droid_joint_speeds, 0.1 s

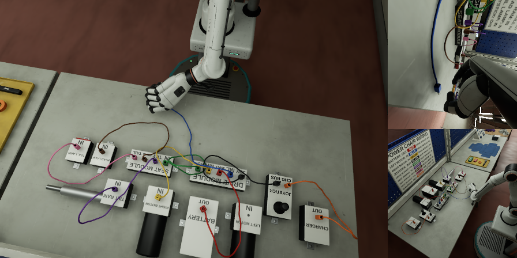R joints -3 19 137 -121 68 66, 499 -214 904, -20 -83 -52, 97 -23 1, 13, tips 24 42 155, 25 91 157, 9 62 106, -14 57 94, -30 55 85. Torso joints 504. Base. Camera 968 47 1790, -37 -6 -93, -18 98 1

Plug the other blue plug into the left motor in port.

[0.04, 0.23, -0.01, -0.12, 0.01, 0.25, 0.91, 0.000, 0.000, 0.000, 0.000, 0.000, 0.000, 0.000, 0.000, 0.000, 0.000, 0.000, 0.000, 0.000, 0.000, 0.000, 0.000, 0.000, 0.000, 0.00]
